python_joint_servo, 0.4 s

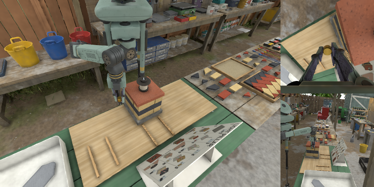R joints 62 107 -72 102 -69 103 -134, 685 -65 203, 1 0 -100, 2 100 0, 24. Torso joints 618. Base. Camera 1176 -17 715, -70 9 -70, 12 99 1
arm.servo_j([1.087, 1.869, -1.252, 1.778, -1.207, 1.802, -2.343])
arm.gripper.move(0.024)
torso.move(0.618)
base.move(0.000, 0.000, 0.000)

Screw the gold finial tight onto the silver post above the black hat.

arm.servo_j([0.969, 1.972, -1.097, 1.679, -1.088, 1.956, -2.674])
arm.gripper.move(0.000)
